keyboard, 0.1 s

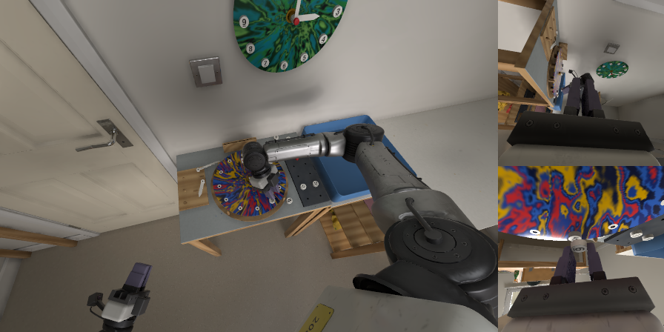R 86 623 256, 41 84 -37, 63 4 78, 22. L -296 576 8, 21 -2 98, 0 -100 -2, 8. Base. Head -43 59. Camera 693, 0 86 51, 100 0 0

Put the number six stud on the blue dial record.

R> a6 s6 i1 q7 j1 x22
